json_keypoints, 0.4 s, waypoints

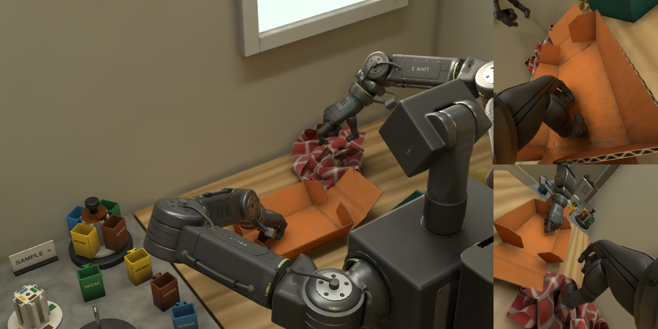R 596 -229 136, 3 10 -99, 28 95 11, 28, tips 13 11 90, 13 67 91, 5 36 63, -8 34 56, -18 33 51. L 525 11 -3, 1 -1 -100, -34 94 -1, 16, tips 14 -19 89, 14 -59 89, 5 -37 63, -9 -34 56, -18 -33 50. Base. Camera -640 782 1186, 70 -43 -57, -55 -83 -5
{"right": {"points": [592.1, -240.9, 255.6, 588.8, -251.6, 133.7, 602.3, -205.5, 138.9], "thumb": [13.2, 11.1, 90.4], "index": [13.1, 67.5, 91.4], "middle": [5.3, 36.4, 62.6], "ring": [-8.3, 33.5, 55.8], "little": [-18.1, 32.7, 50.6]}, "left": {"points": [523.7, 12.1, 117.3, 518.6, 28.3, -2.8, 530.6, -5.4, -2.6], "thumb": [13.7, -19.2, 88.7], "index": [14.3, -58.6, 89.4], "middle": [5.2, -36.5, 62.8], "ring": [-8.6, -33.9, 55.6], "little": [-17.6, -32.9, 50.1]}, "base": [0.0, 0.0, 0.000]}

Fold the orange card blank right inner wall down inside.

{"right": {"points": [609.3, -254.8, 249.7, 605.5, -270.2, 128.3, 617.7, -223.3, 131.7], "thumb": [13.1, 11.2, 90.3], "index": [13.1, 67.3, 91.3], "middle": [5.5, 36.4, 62.8], "ring": [-8.6, 33.6, 56.0], "little": [-17.9, 32.6, 50.7]}, "left": {"points": [524.1, 12.3, 107.0, 517.6, 30.9, -13.1, 531.0, -7.2, -12.9], "thumb": [13.8, -17.2, 91.5], "index": [13.3, -63.1, 92.7], "middle": [5.2, -36.5, 63.0], "ring": [-8.8, -34.3, 55.3], "little": [-17.7, -33.2, 49.6]}, "base": [0.0, -0.1, 0.000]}
